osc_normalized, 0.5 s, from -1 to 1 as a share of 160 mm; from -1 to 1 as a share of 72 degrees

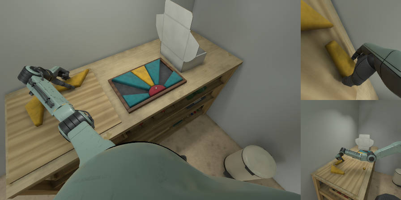R 799 327 34, 15 -47 -87, 95 30 0, 49, tips 20 9 149, 20 101 150, 8 52 87, -13 48 77. Base. Camera 100 -19 656, 56 -15 -82, -27 -96 0

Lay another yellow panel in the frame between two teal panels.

[0.012, -0.024, 0.253, 0.000, 0.000, 0.000, 0.41, -0.004, 0.014, -0.006, -0.003, -0.011, -0.005, 0.000, 0.001, -0.037, 0.000, 0.007, -0.029, 0.000, 0.000, 0.000]
